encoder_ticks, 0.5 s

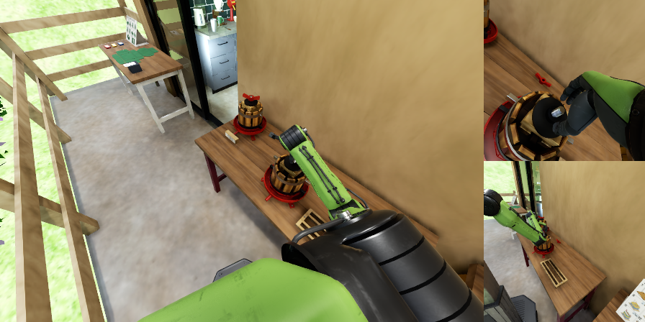R joints 8 37 112 -108 65, 439 -429 275, -7 -5 -100, 38 -93 2, 47, tips 15 15 124, 23 78 126, 6 78 126, -10 40 66. Torso joints 870. Base. Head -23 53. Camera 119 -29 837, 56 -24 -80, -39 -92 0
2137,2469,3322,816,2787,47,15,15,124,23,78,126,6,78,126,-10,40,66,870,0,0,2048,1787,2647

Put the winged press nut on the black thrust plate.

2076,2573,3328,758,2822,51,15,13,124,24,80,126,6,80,126,-10,41,65,870,0,0,2048,1788,2648
